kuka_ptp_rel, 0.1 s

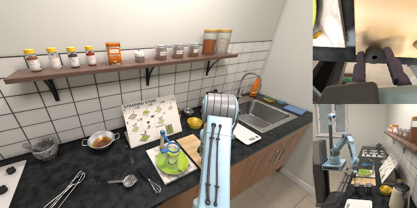R joints 41 42 -5 109 -2 34 -75, 410 -343 43, 0 0 -100, 28 -96 0, 32. Torso joints 576. Base. Camera 22 144 731, 79 -38 -48, -43 -90 0

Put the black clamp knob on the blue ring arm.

PTP_REL {A1 -1.07, A2 -1.51, A3 1.23, A4 -1.14, A5 -2.64, A6 2.91, A7 -2.94}
GRIP(0.2)
